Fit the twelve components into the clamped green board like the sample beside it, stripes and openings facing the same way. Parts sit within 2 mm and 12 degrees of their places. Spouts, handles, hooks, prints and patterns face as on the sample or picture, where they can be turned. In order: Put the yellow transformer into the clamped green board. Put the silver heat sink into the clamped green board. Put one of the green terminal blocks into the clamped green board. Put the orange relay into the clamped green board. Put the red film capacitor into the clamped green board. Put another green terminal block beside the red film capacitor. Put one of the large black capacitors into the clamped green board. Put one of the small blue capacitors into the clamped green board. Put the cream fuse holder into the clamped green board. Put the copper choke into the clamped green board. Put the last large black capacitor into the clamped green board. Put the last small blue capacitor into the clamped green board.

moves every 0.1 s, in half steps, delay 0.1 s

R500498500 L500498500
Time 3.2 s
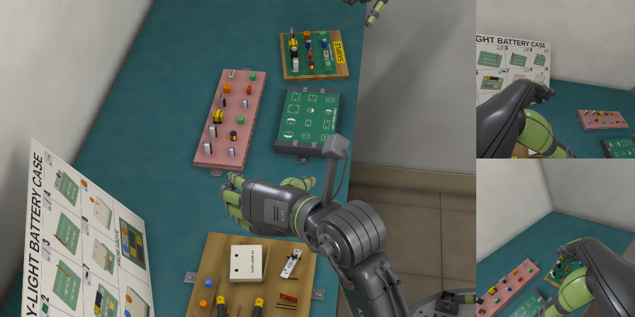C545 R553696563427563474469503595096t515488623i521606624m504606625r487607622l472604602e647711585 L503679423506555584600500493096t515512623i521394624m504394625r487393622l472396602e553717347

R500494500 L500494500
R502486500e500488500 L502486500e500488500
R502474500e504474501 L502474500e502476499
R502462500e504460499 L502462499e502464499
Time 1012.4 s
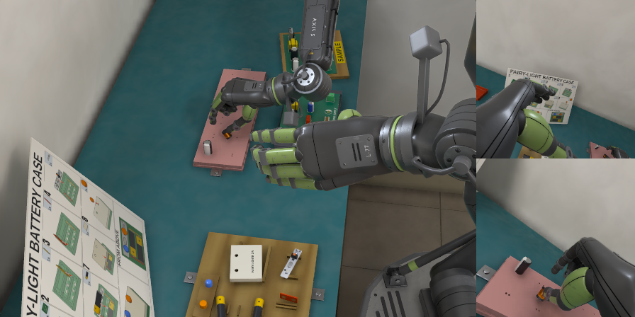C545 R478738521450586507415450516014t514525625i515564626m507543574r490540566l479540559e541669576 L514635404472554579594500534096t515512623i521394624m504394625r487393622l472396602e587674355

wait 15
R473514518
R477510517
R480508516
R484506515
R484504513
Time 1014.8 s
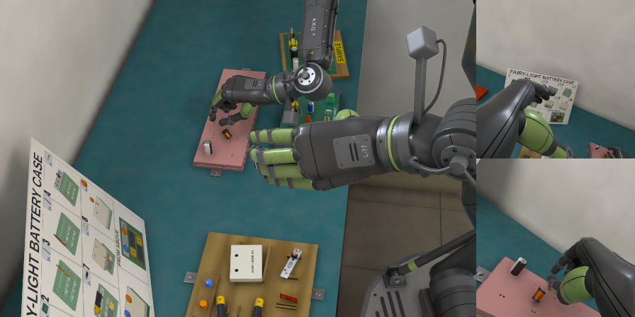C545 R477737523448585509417447517000t518548619i515564626m507543574r490540566l479540559e541670577 L513636404472555579594500534096t515512623i521394624m504394625r487393622l472396602e588673355

R498496501t497482506
Rt497479507
R501496502
Rt499493502
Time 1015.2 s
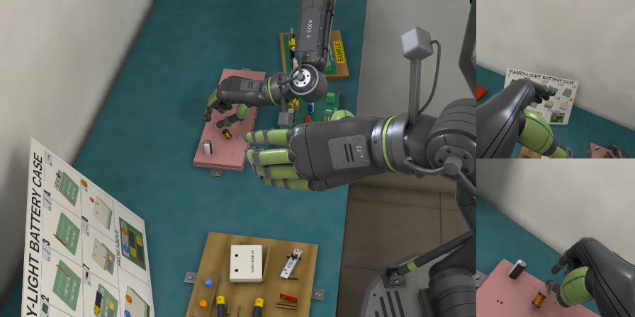C545 R475737523447584509417446517005t516534623i515564626m507543574r490540566l479540559e541670577 L512636404472555579594500534096t515512623i521394624m504394625r487393622l472396602e588673355

R497502503
hold
hold
R502498500
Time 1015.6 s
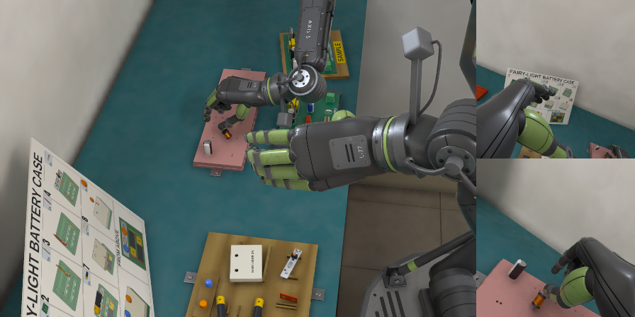C545 R475738523447584509417446517009t515530625i515564626m507543574r490540566l479540559e541670577 L512636404472555579594500534096t515512623i521394624m504394625r487393622l472396602e588673355

Re496496493
hold
hold
hold
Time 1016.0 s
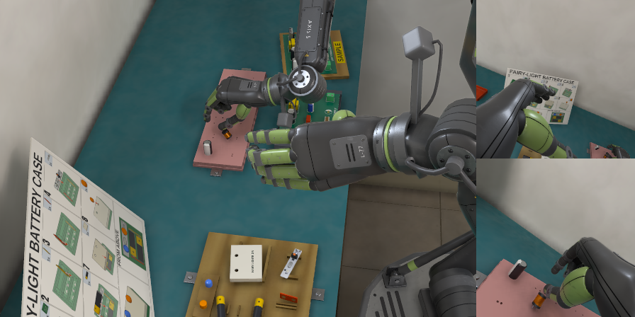C545 R475738523447584509417446517009t515530625i515564626m507543574r490540566l479540559e540669576 L512636404472555579594500534096t515512623i521394624m504394625r487393622l472396602e588673355

R500500502
hold
R500500502
hold
hold
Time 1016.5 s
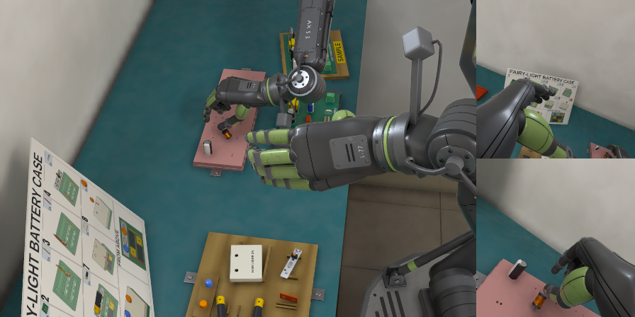C545 R474738523447584509417446517009t515530625i515564626m507543574r490540566l479540559e540670576 L512636404472555579594500534096t515512623i521394624m504394625r487393622l472396602e588673355

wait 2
R500500502
hold
R500500502
hold
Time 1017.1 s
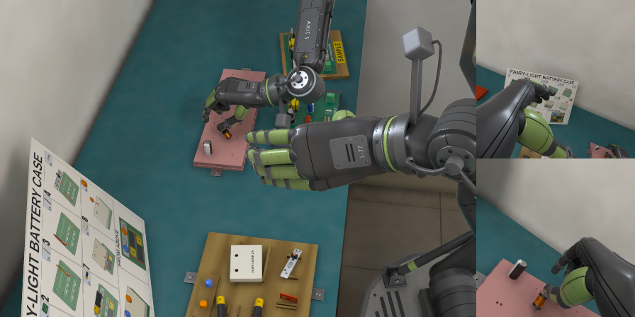C545 R474738523447584509417446517009t515530625i515564626m507543574r490540566l479540559e540670576 L512636404472555579594500534096t515512623i521394624m504394625r487393622l472396602e588673355

R500498502
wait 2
R511492499
R517486496
R520484495
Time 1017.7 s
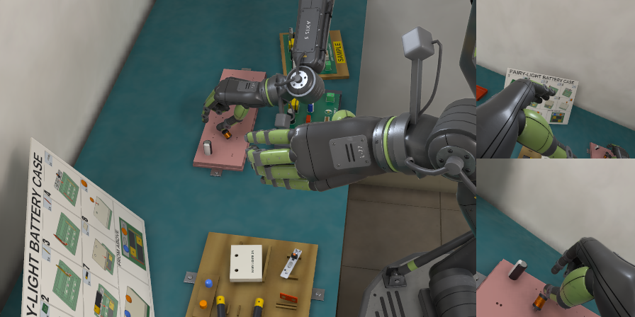C545 R474738523447584509417446517009t515530625i515564626m507543574r490540566l479540559e540670576 L512636404472555579594500534096t515512623i521394624m504394625r487393622l472396602e588673355

R520486495
R518492494
R515496498
R511502499
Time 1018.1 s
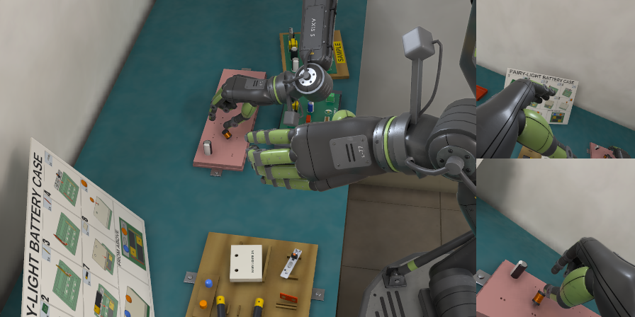C545 R478735521447584509417446517009t515530625i515564626m507543574r490540566l479540559e541669577 L512636404472555579594500534096t515512623i521394624m504394625r487393622l472396602e588673355

R506506501
R504506501
R501504502
R500502502
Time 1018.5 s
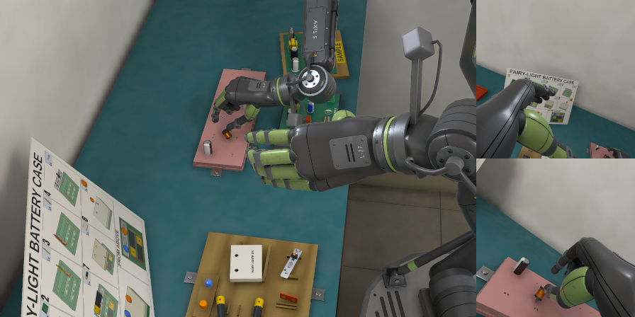C545 R479737521447584509417446517009t515530625i515564626m507543574r490540566l479540559e541670576 L512636404472555579594500534096t515512623i521394624m504394625r487393622l472396602e588673355

R498500501
R498500501
R497500503e497496495
hold
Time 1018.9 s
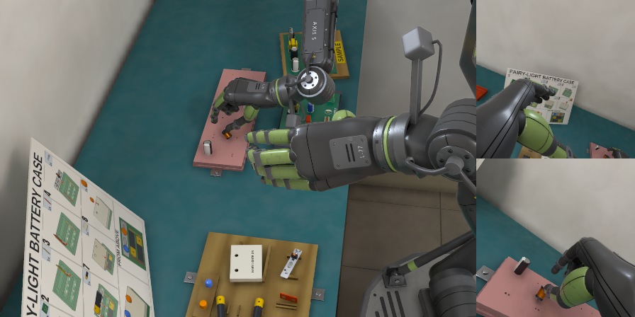C545 R479737521447584509417446517009t515529625i515564626m507543574r490540566l479540559e541670576 L512636404472555579594500534096t515512623i521394624m504394625r487393622l472396602e588673355

hold
hold
hold
R497502503t500501499
R495502503
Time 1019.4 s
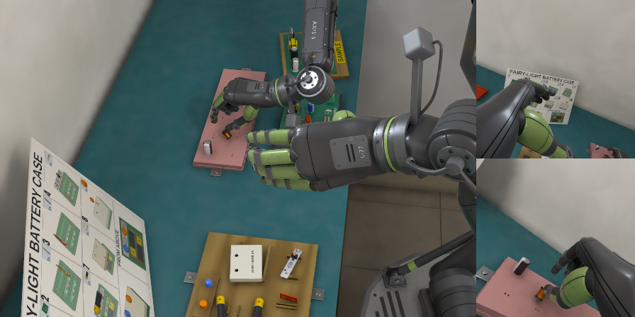C545 R478737521447584509417446517010t515529625i515564626m507543574r490540566l479540559e540670576 L512636404472555579594500534096t515512623i521394624m504394625r487393622l472396602e588673355

R495502503
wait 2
R495504505t501503500
Rt501504500
R492504506
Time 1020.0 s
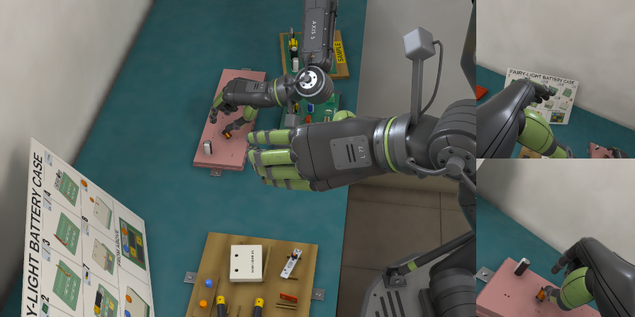C545 R478737521447585509417447517012t514527624i515564626m507543574r490540566l479540559e540670576 L512636404472555579594500534096t515512623i521394624m504394625r487393622l472396602e588673355

hold
R492506506t502505500
Rt502506499
Rt502507499
hold
Rt503508499
hold
R490506508t503508499
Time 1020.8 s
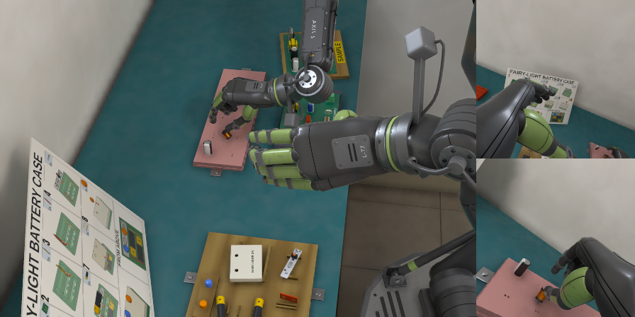C545 R478737521448585509417447516011t514527625i515564626m507543574r490540566l479540559e540670576 L513636404472555579594500534096t515512623i521394624m504394625r487393622l472396602e588673355

R488506507t503508499
R486508507t503509498
Rt503510498
hold
R488508507t504511498
Rt504512498
Rt504512497
R486508507t504513497
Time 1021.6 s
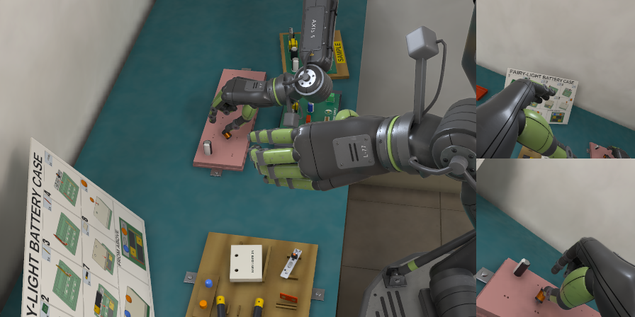C545 R478737521448585509417447516012t514527625i515564626m507543574r490540566l479540559e540669576 L513636404472555579594500534096t515512623i521394624m504394625r487393622l472396602e588673355

R484508508
R482508508t504514497
hold
R482510508t505516496
hold
Rt505517496
Rt505518496
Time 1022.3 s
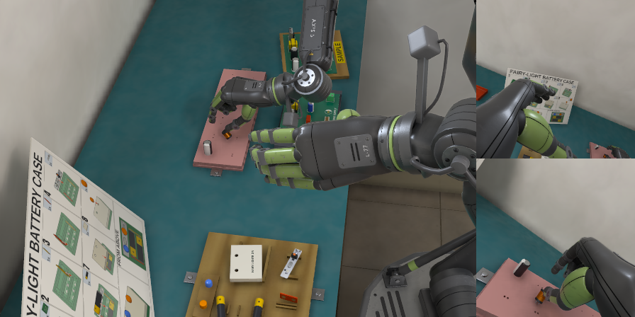C545 R478737521449585508416448516013t514526625i515564626m507543574r490540566l479540559e540669576 L513636404472555579594500534096t515512623i521394624m504394625r487393622l472396602e588673355

hold
R479510509t506519495
hold
R477510511t506520495
R475510510t506521495
Rt507522495
Rt507523494
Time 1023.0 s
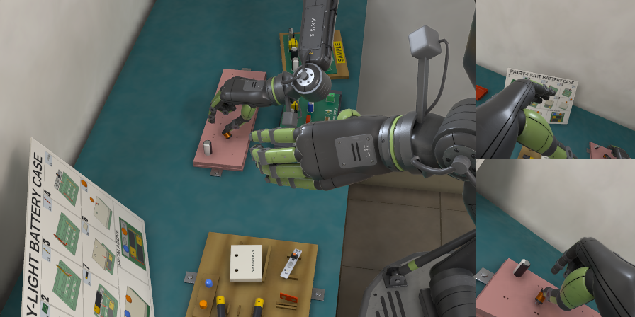C545 R477737521449586508416448516014t514525625i515564626m507543574r490540566l479540559e540669576 L514636404472554579594500534096t515512623i521394624m504394625r487393622l472396602e588673355

Rt507524494
Rt508525493
Rt508526493
R477512511t508527492
R474512512
R472514512t508528492
R470514513
Rt509529491
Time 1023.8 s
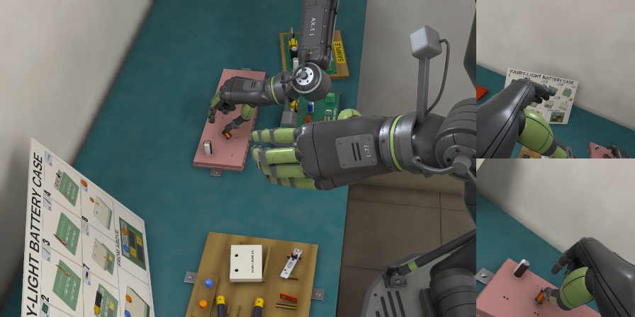C545 R477737521449586508416449516014t514525625i515564626m507543574r490540566l479540559e540669576 L514635404472554579594500534096t515512623i521394624m504394625r487393622l472396602e587673355

hold
hold
R470514513
hold
R468514515
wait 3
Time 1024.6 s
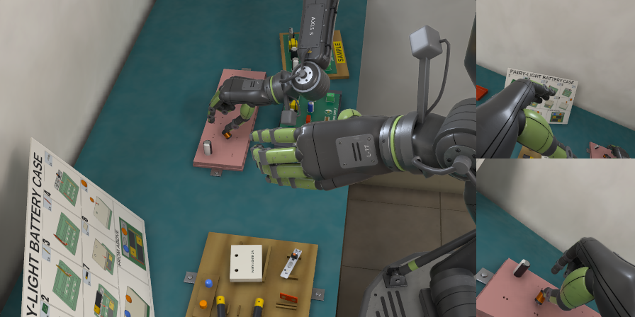C545 R477737521450586508415450516014t514524625i515564626m507543574r490540566l479540559e540669576 L514636404472554579594500534096t515512623i521394624m504394625r487393622l472396602e587673355

Rt509530490
hold
hold
Rt510531490
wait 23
Rt509531490
hold
hold
hold
hold
hold
hold
hold
hold
hold
R468514515
hold
hold
hold
hold
hold
hold
hold
hold
hold
hold
hold
hold
hold
hold
hold
hold
hold
hold
hold
R469516515
hold
R469516517
hold
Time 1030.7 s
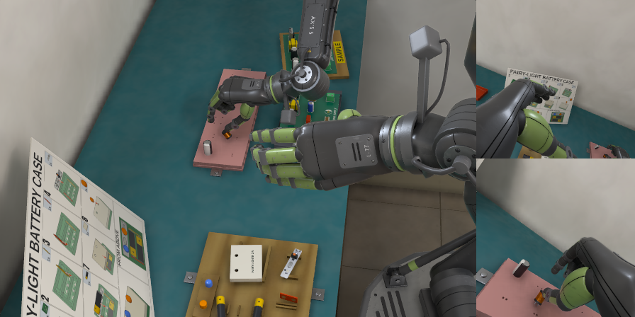C545 R477736521450586508415450516015t514524625i515564626m507543574r490540566l479540559e541669576 L514635404472554579594500534096t515512623i521394624m504394625r487393622l472396602e587674355

hold
hold
hold
hold
Rt507532490
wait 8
Rt507532490
hold
hold
hold
hold
Rt506532490
hold
hold
hold
hold
hold
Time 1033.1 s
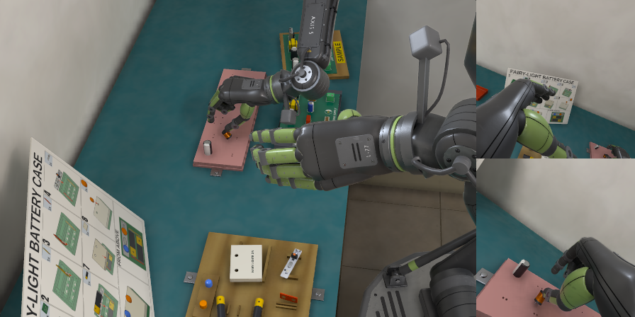C545 R477736521450586507415450516015t514524625i515564626m507543574r490540566l479540559e541669577 L514636404472554579594500534096t515512623i521394624m504394625r487393622l472396602e587673355

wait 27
Rt507532489
hold
hold
hold
hold
Rt506532490
hold
Rt506531490
hold
hold
R467514518t506531491
hold
Rt506531491
R467514517t506531491
R467516517
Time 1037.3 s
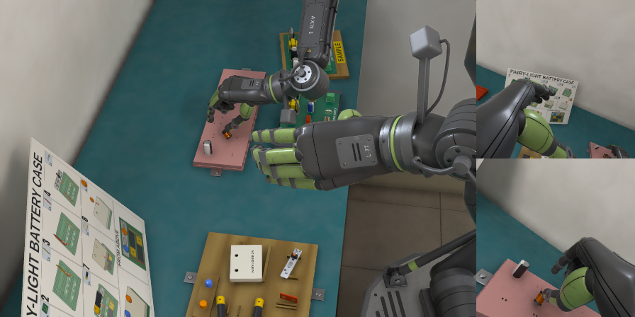C545 R477736521450586507415450516016t514523625i515564626m507543574r490540566l479540559e541669577 L514636404472554579594500534096t515512623i521394624m504394625r487393622l472396602e587673355

hold
hold
hold
R467516517t507533490
hold
R467516518
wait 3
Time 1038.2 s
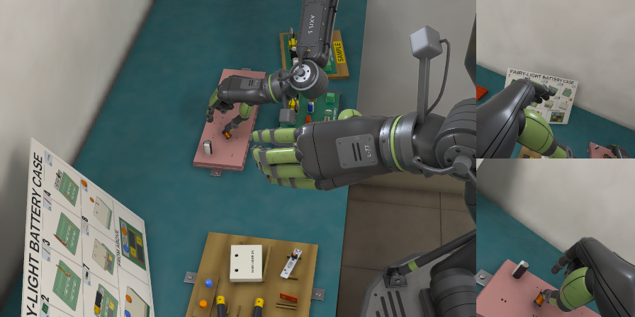C545 R476736521451587507415450516017t514522625i515564626m507543574r490540566l479540559e541669577 L514635404472554579594500534096t515512623i521394624m504394625r487393622l472396602e587673355

R465514518t507534489
hold
hold
hold
Rt507536489
hold
R467514518
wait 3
R465512518
Rt506537488
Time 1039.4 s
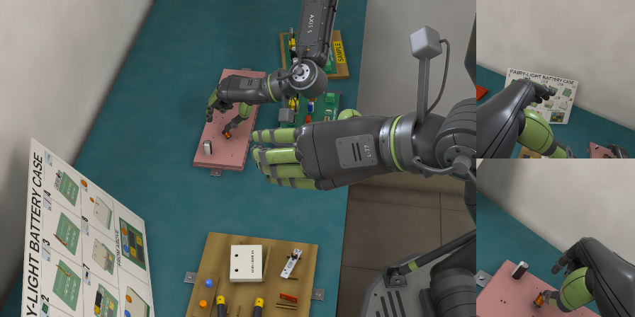C545 R476736521451587507415450516018t514520625i515564626m507543574r490540566l479540559e541668577 L514635404472554579594500534096t515512623i521394624m504394625r487393622l472396602e587673355

hold
hold
Rt500503499
Rt496480508
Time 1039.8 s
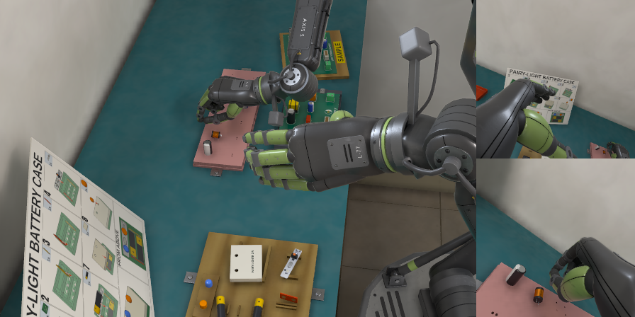C545 R470738524449585509416448517000t519555615i515564626m507543574r490540566l479540559e540670576 L511636404472555579594499534096t515512623i521394624m504394625r487393622l472396602e587674355

Rt496477509
Rt497484505
Rt499492502
hold
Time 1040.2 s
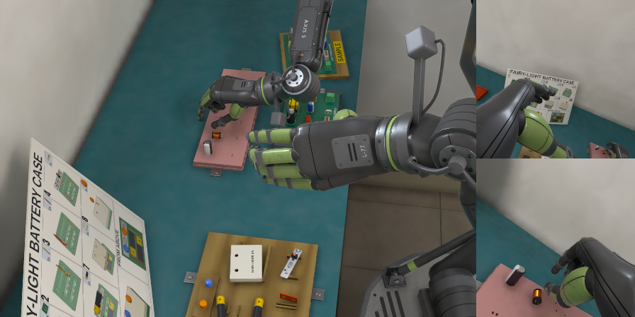C545 R472737523447584509417446517007t515532624i515564626m507543574r490540566l479540559e540670576 L513636404472555579594500534096t515512623i521394624m504394625r487393622l472396602e588673355

hold
hold
hold
hold
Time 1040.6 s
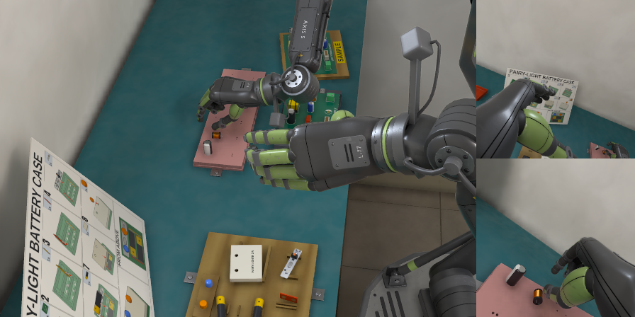C545 R471738523447584509417446517009t515529625i515564626m507543574r490540566l479540559e540670576 L512636404472555579594500534096t515512623i521394624m504394625r487393622l472396602e588673355

hold
hold
hold
hold
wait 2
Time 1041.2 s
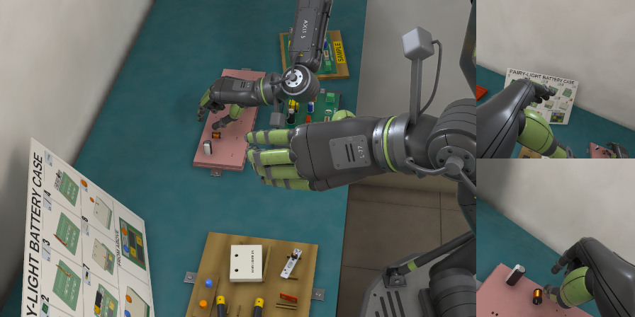C545 R471738523447584509417446517009t515529625i515564626m507543574r490540566l479540559e540670576 L512636404472555579594500534096t515512623i521394624m504394625r487393622l472396602e588673355

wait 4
Rt500494500i500506500
R502496500500496498500e500490502
R504494501501486496500e506480516
R503492503502476492500e518486533
R503494505503464486500e530490547
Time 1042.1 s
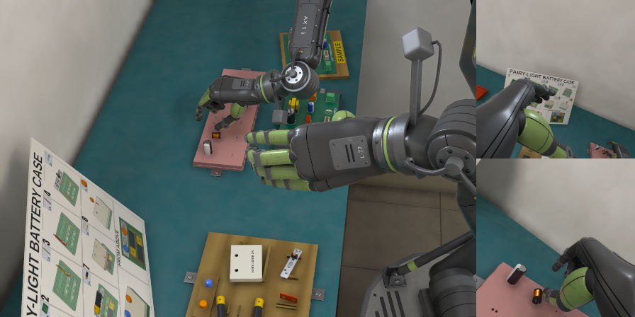C545 R472737523448585506415448510018t515524625i515570626m507543574r490540566l479540559e541668577 L512636404472555579594500534096t515512623i521394624m504394625r487393622l472396602e588674355

R503494503504454483500
R503496503507444481500
R504498501509438480500e526470535
R502496499513434481500
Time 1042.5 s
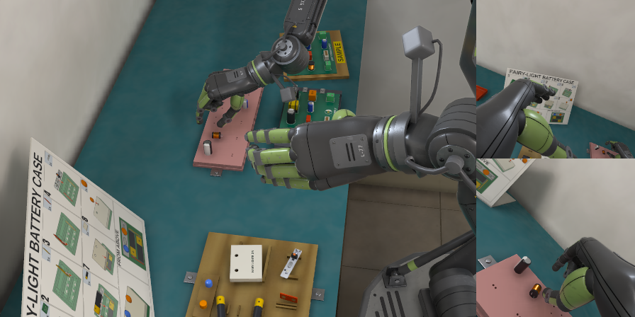C545 R472737523460591494412460476018t515523625i515570626m507543574r490540566l479540559e547664587 L512636404472555579594500534096t515512623i521394624m504394625r487393622l472396602e588673355

R503496497517430482500
R503494497518430484500
R505494497520430486500
R507494496521432489500e470458447
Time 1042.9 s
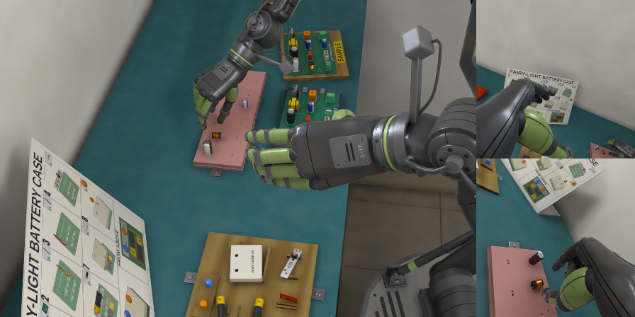C545 R473736522476596490432476431018t515523625i515570626m507543574r490540566l479540559e547652585 L512636404472555579594500534096t515512623i521394624m504394625r487393622l472396602e588674355

R507496496520436493500
R509502498520442495500e479506468
R507502496519448497500e482518475
R505504495515460499500
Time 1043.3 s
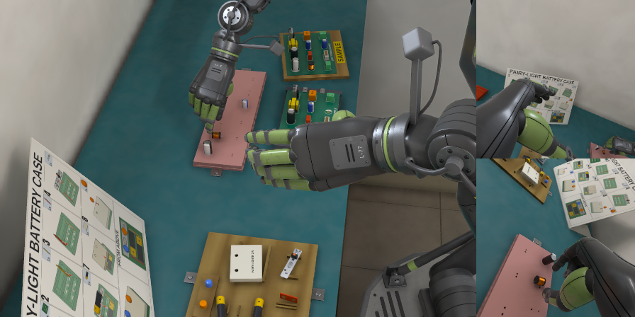C545 R474736521483599497470492405018t515523625i515570626m507543574r490540566l479540559e542647576 L512636404472555579594500534096t515512623i521394624m504394625r487393622l472396602e588674355

R505506497510470500500e492520490
R504506499506482501500
R504504501502492500500
hold
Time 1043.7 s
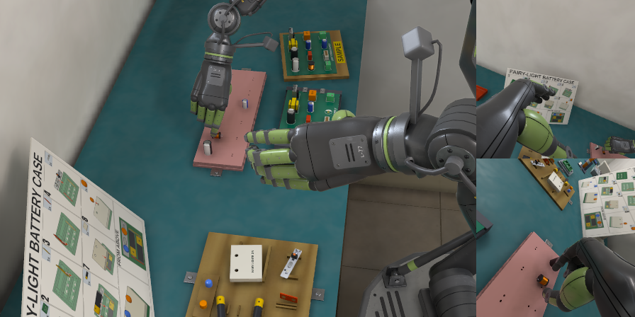C545 R475738521483599501488499401018t515523625i515570626m507543574r490540566l479540559e540651574 L512636404472555579594500534096t515512623i521394624m504394625r487393622l472396602e588673355

hold
R502498500500500500500
hold
R502500500t500506500i500493500
R500508502e501518504
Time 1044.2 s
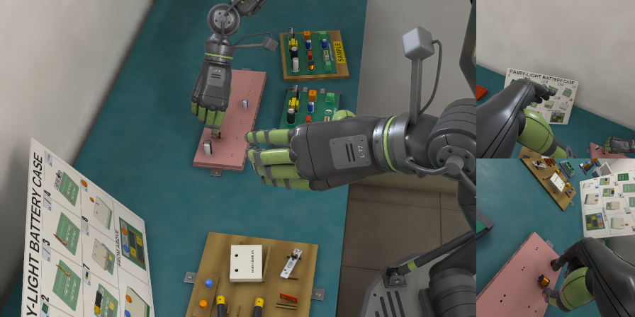C545 R475738521483599501489499401018t515524625i515570626m507543574r490540566l479540559e539651574 L512636404472555579594500534096t515512623i521394624m504394625r487393622l472396602e588673355

R500516502t500506500i500493500e501524504
R501520502t500505500i501492500e500524502
R500520500t500505500i501493500e498526500
R500514500500498500500t500505500i501492500e498524500
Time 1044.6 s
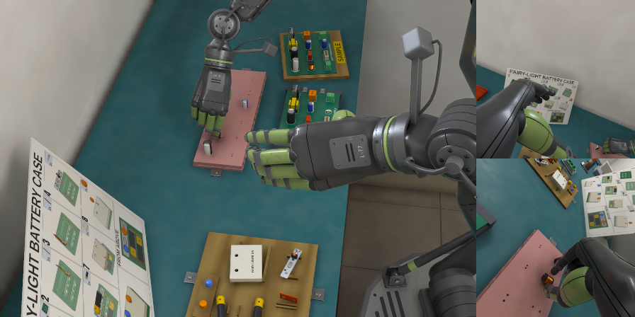C545 R475742521483599501489499401006t515531625i516560626m507543574r490540566l479540559e539655574 L512636404472555579594500534096t515512623i521394624m504394625r487393622l472396602e588673355

R501508502t500505500i501492499
R501504502t501504499i501495498
Rt501508497i501491496m500500497r500500498l500500498
Rt501509497r500500497
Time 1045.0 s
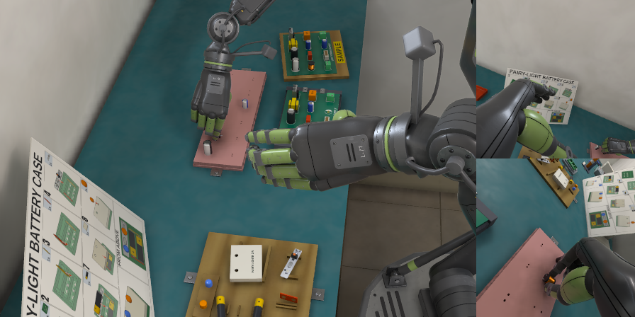C545 R474743521483599500490499401003t515532625i516557627m507543574r490540566l479540559e539658574 L512636404472555579594500534096t515512623i521394624m504394625r487393622l472396602e588673355

Rt500508497i501492497m500500497l501500497
Rm500500497r500500497
R504500501m500500497r500500497l501501498
R504492501m500500497l500500498
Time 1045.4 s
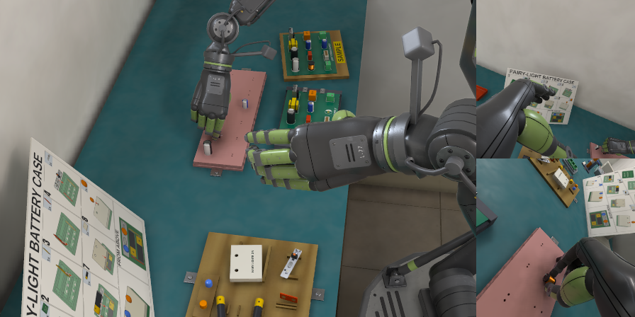C545 R474743521483599500490499401003t515532624i516556626m507544570r490540562l479540556e539658574 L512636404472555579594500534096t515512623i521394624m504394625r487393622l472396602e588673355

R503480503t501508498i501493498m500500497r500500497l500500498e504494507
R501460502e507488512
R502446500m500500497r500501498l500501498e509484515
R502442500e508476510
